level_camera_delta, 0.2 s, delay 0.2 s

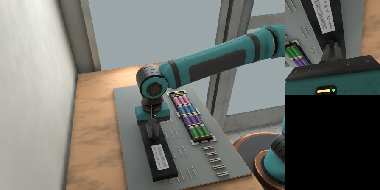R 6 568 547, 0 100 0, -98 0 -19, 13. Camera 648, -3 58 81, 100 6 0

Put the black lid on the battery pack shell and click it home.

R574497583500500498487
